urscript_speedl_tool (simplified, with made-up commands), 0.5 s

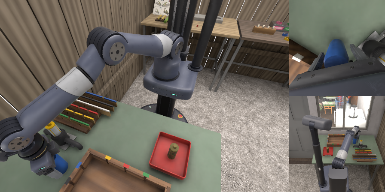R -327 543 171, 0 100 -1, -56 1 83, 84. Base. Camera 590, 0 72 69, 100 0 0

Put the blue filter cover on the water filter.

speedl(in_tool([0.000, 0.000, 0.001, 0.00, 0.00, 0.00]), a=5)
rq_move(186)
set_base([0.000, 0.000, 0.000])
